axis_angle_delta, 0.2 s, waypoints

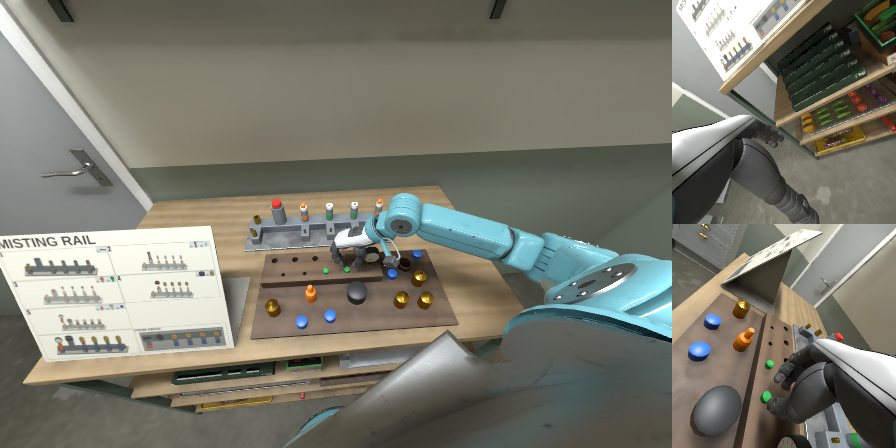R 404 -243 934, 0 0 -100, 77 64 0, 21, tips 15 29 124, 23 65 126, 7 65 125. L 150 400 754, 0 0 -100, -100 0 0, 96, tips 15 12 123, 21 -106 124, 4 -106 125. Base. Head -30 46. Camera 115 -40 1439, 61 -35 -71, -50 -87 0

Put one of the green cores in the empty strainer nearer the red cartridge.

right position: 0.0 0.0 -0.4; rotation: 0.89 0.38 0.26 0.9; gripper: 2.1; thumb: 0.0 0.0 0.0; index: 0.0 0.1 -0.1; middle: 0.0 0.0 0.0
left position: 0.0 0.0 0.0
base: 0.0 0.0 0.0
